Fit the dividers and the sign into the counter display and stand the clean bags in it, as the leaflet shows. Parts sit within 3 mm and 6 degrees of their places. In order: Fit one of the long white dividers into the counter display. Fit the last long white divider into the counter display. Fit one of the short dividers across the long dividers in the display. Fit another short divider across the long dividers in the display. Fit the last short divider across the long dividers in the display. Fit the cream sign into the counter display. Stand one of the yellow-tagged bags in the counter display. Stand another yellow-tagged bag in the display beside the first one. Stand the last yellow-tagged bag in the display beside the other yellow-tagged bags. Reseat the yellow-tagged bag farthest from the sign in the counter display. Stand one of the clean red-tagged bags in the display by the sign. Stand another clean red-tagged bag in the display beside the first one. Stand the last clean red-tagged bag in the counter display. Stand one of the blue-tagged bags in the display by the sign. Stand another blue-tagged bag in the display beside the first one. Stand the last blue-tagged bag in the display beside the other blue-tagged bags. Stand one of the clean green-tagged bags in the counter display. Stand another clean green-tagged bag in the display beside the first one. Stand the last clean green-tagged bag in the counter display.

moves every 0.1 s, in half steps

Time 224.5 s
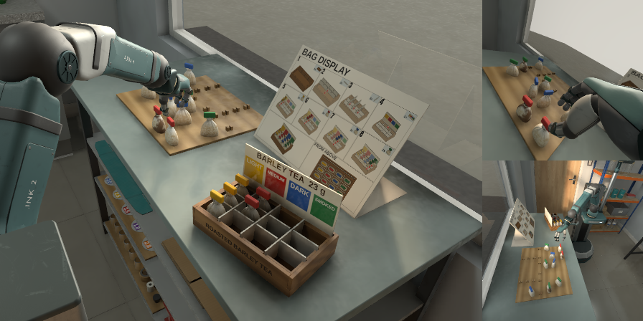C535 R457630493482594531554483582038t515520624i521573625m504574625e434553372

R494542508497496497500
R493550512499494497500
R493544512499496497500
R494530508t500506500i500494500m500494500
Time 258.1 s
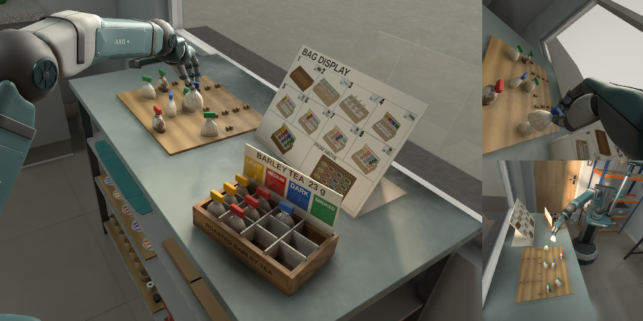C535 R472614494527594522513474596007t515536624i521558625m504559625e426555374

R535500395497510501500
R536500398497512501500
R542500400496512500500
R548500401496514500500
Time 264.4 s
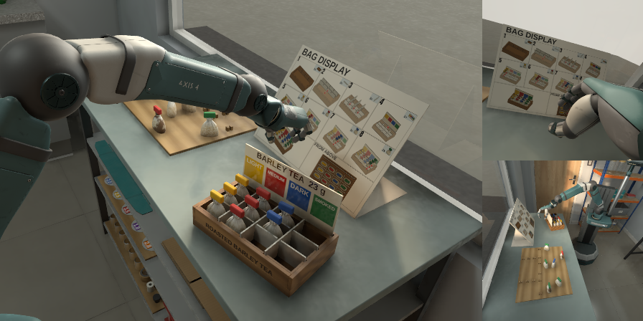C535 R528625449496588547597492525039t515520625i521573625m504573625e443552357

R498522504
hold
hold
hold
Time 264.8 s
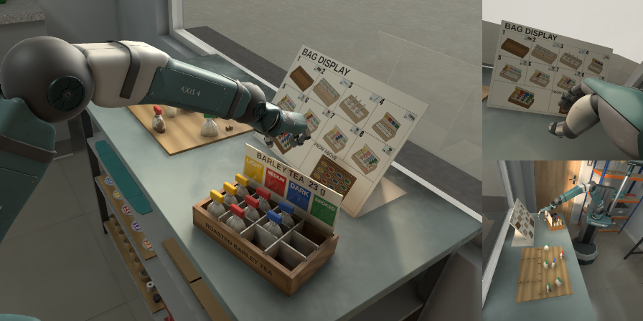C535 R528628450495588548597492524039t515520625i521573625m504573625e444553358

B503500503
B512500510
B525500521
B538501531
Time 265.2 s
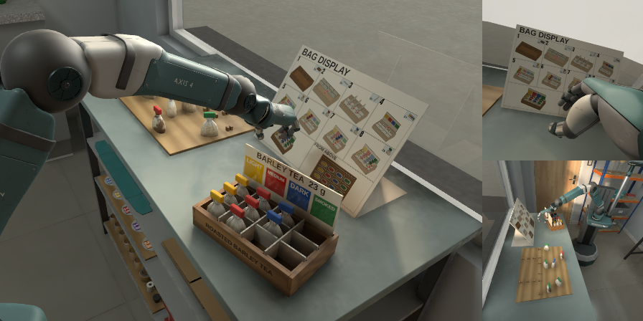C535 R520627462493588548596492528039t515520625i521573625m504573625e441553364

R498502504 B548502540
B556502546
B561503549
R500500500 B564503552
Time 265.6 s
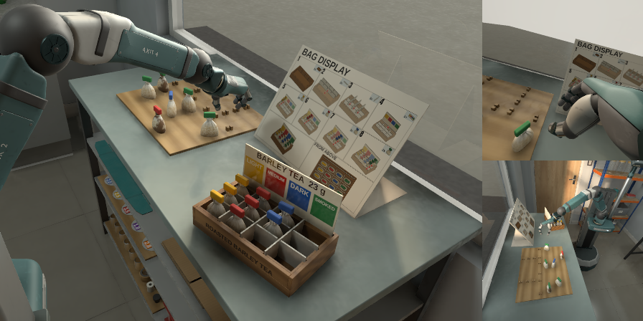C535 R490628500487588546591492541039t515520625i521573625m504573625e427553390

B563503550
B558503546
B550502541
B540501532
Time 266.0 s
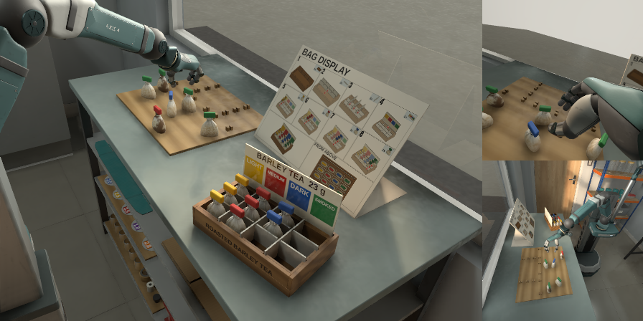C535 R457628532481588544585492553039t515520625i521573625m504573625e408553416

B529501523
B516501514
R502498496500500500500
hold
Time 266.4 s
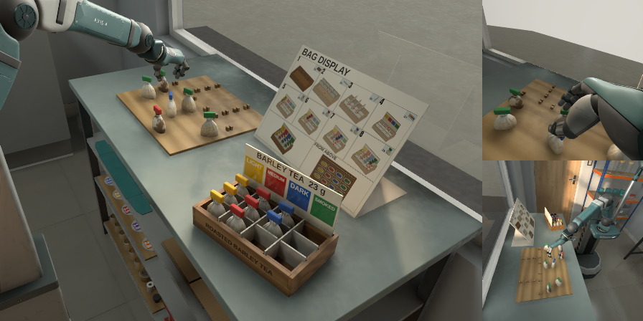C535 R448627538479588543583492556039t515520625i521573625m504573625e401553424

hold
hold
hold
hold
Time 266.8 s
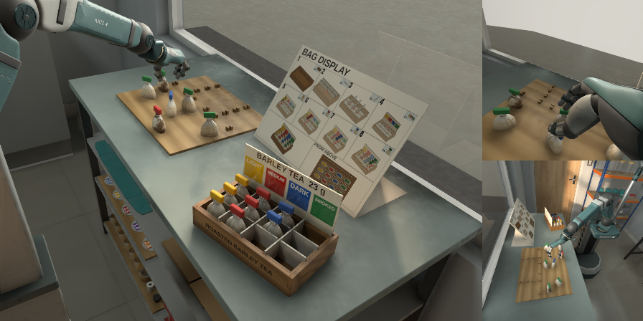C535 R448627538479588543583492556039t515520625i521573625m504573625e401553424

R508506486498502499500 B500500500
R517510470
R521510465499504497500
R518510468
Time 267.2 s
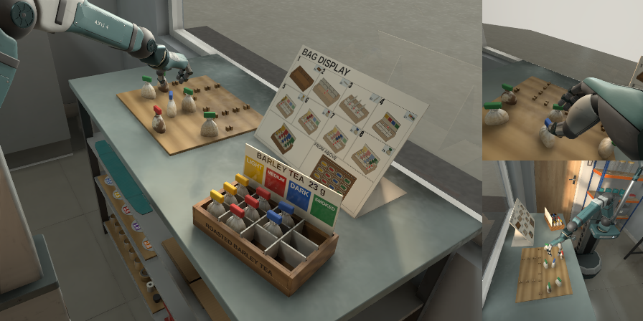C535 R451629533481588543584492554039t515520625i521573625m504573625e401551421

R510508480498502499500
hold
hold
hold
R498510504
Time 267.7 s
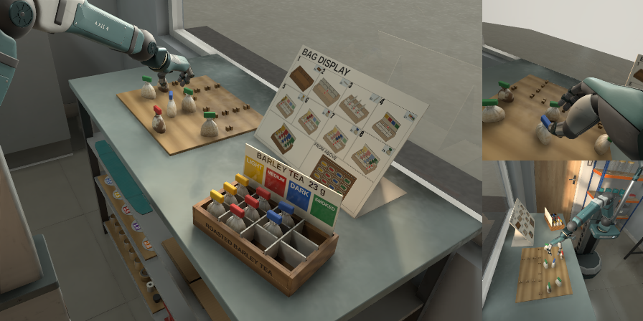C535 R452630531481589542584492554039t515520625i521573625m504573625e402550420

R495524511
R492540518500498500500
R491550522500498500500
R490542520500498500500
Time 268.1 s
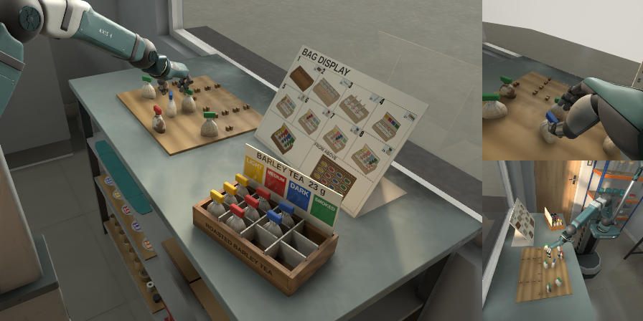C535 R451638534481589542583492555039t515520625i521573625m504573625e403554425

R492528514t500508500i500495500m500495500
Rt500512500i500489500m500489500
R499504502t500506500i500492501m500492501
Rt501505499i500498500m500499500
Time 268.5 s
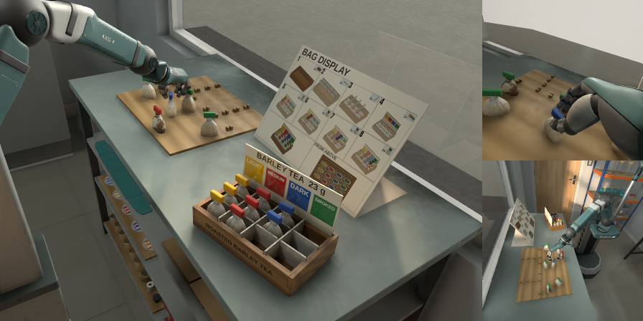C535 R450642536480589542583492555022t515529625i521565626m504565625e403556427

R500500500500500500500t500503500i500497500m500497500
Rt500503499i500497499m500498499
Rt500505499i500494499
Rt500501500i500499500
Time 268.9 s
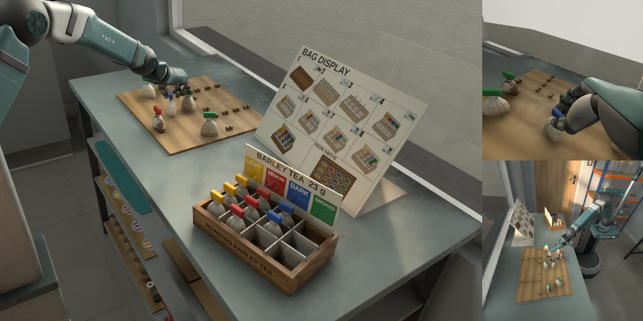C535 R450642536480589542583492555016t515532624i521562625m504563625e403556427

Rt500503499i500498499m500499500
Rt501504499i500498499
R500500500499498497500i500497499m500499500
R499500502494492493500
